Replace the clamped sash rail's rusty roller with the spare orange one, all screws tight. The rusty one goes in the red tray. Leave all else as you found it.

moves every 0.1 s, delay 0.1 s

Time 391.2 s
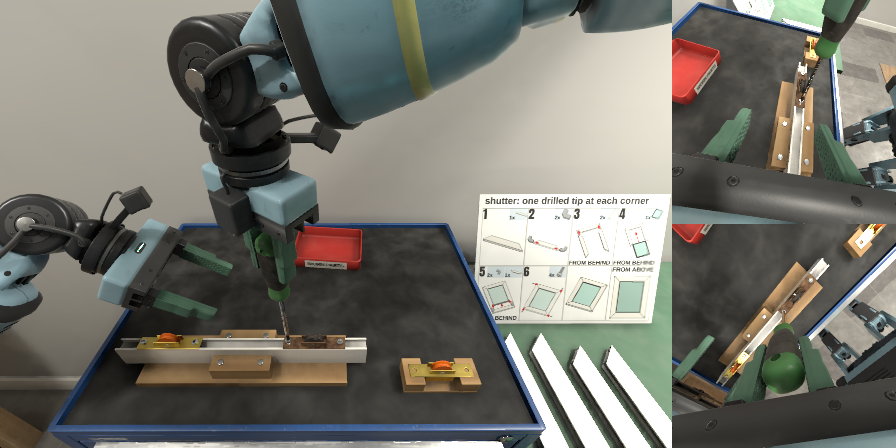C539 R483569311501600500586499450033e551495282 L461589318583556500500500400070e373586261 E500538

R501503500499440501500
R500503501499440500500
R500503501499440500500e506518514
R500503500500441501500
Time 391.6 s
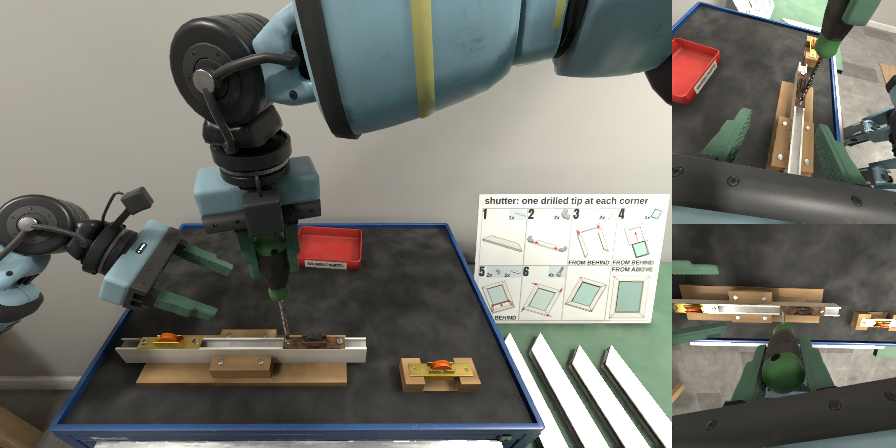C539 R483569312501600500593499536033e555503289 L461589319583556500500500400070e373586261 E500538

R501503500500441501500
R500503500500440501500e505515510
R500503501499440501500
R500503501499440500500
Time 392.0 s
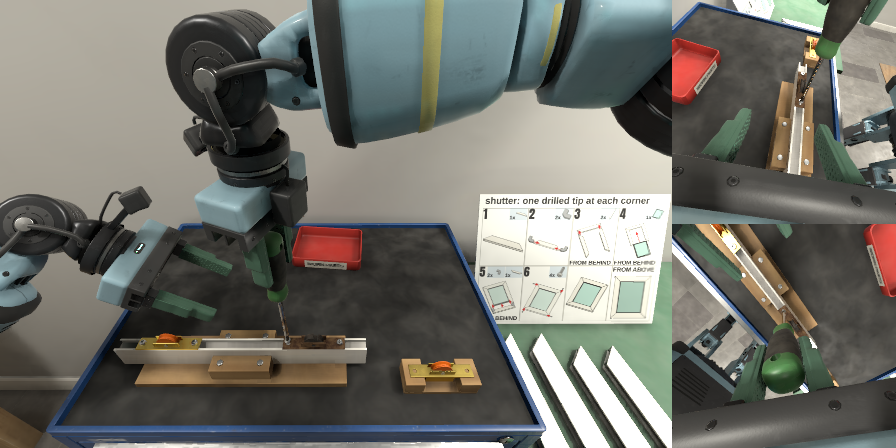C539 R483569311501600501531499595033e557509293 L461588318583556500500500400070e372586261 E500538

R500503501499440501500
R500503501499441501500e503515508
R500503500499440501500
R499503500500440501500
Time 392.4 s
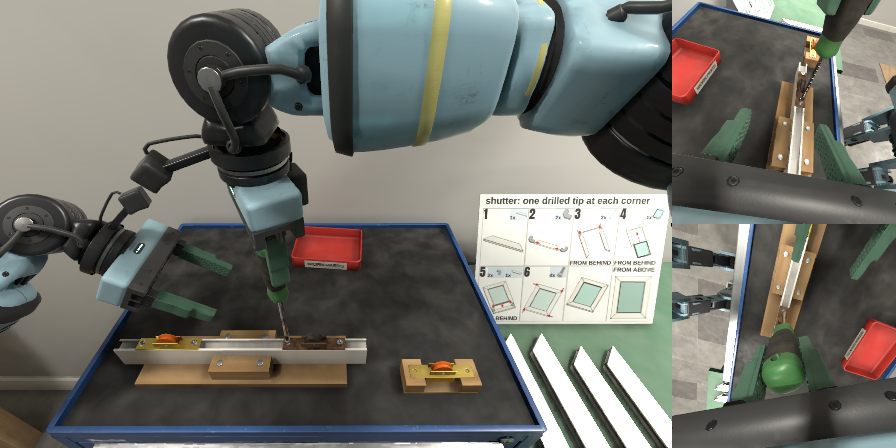C539 R483568311501600500445500583033e559515296 L461588318583556500500500400070e372586261 E500538

R499503500500440501500
R500503501499441501500e501513505
R500502501499441501500
R500502500499440501500
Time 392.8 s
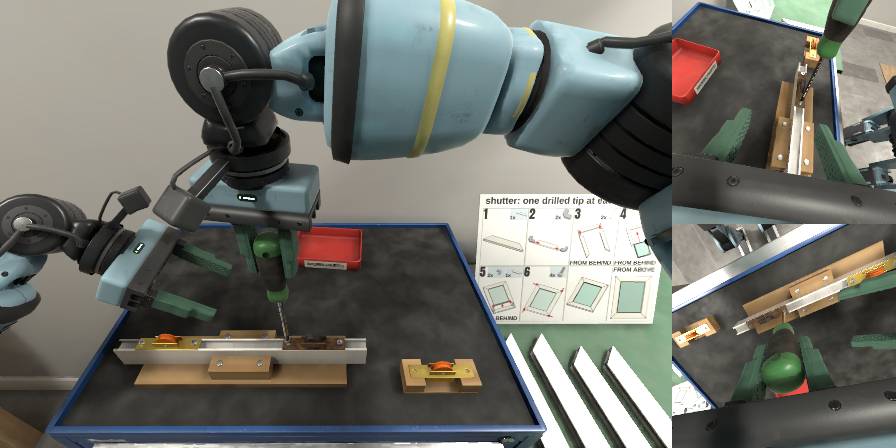C539 R483568311500600501400500508033e559521299 L461588318583556500500500400070e372586261 E500538

R499502500499440500500
R499502500499444500500
R500498500499465501500
R500494500500492501500
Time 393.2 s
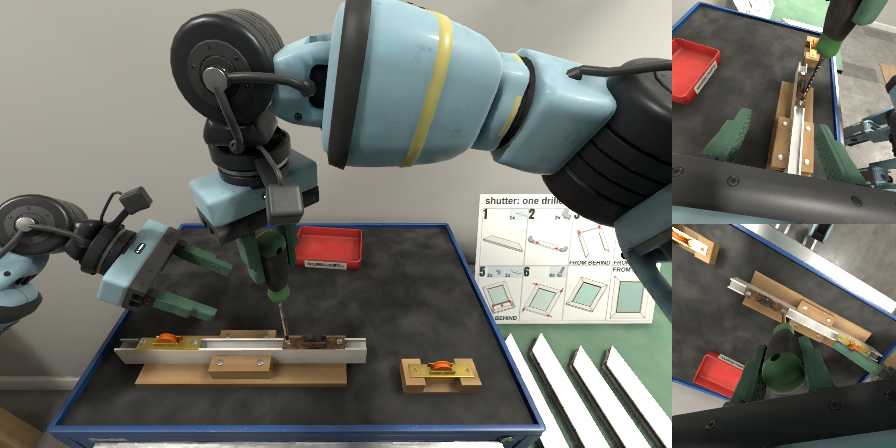C539 R483569311500600500430500429033e558527301 L461589318583556500500500400070e373586261 E500538

R500492500500523500500e501489497
R500494500500547500500e501485495
R500497500500556500500e501487495
R500497500500558500500
